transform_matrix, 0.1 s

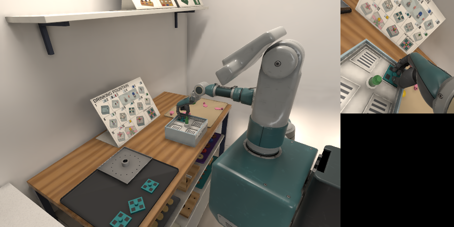R 626 -409 968, 3 1 -100, 96 28 3, 10, tips 14 32 124, 24 57 126, 6 55 125, -10 41 60, -22 40 55. Base. Camera -43 392 1565, 61 -63 -48, -73 -68 -3
matrix: -0.277 0.960 0.025 0.626 0.961 0.277 0.008 -0.409 0.001 0.027 -1.000 0.968; gripper: 0.010; thumb: 0.014 0.032 0.124; index: 0.024 0.057 0.126; middle: 0.006 0.055 0.125; ring: -0.010 0.041 0.060; little: -0.022 0.040 0.055
base: 0.000 0.000 0.000

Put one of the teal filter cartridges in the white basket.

matrix: -0.277 0.960 0.026 0.626 0.961 0.277 0.008 -0.409 0.001 0.027 -1.000 0.968; gripper: 0.020; thumb: 0.014 0.026 0.124; index: 0.024 0.064 0.126; middle: 0.006 0.062 0.125; ring: -0.010 0.041 0.061; little: -0.022 0.040 0.056
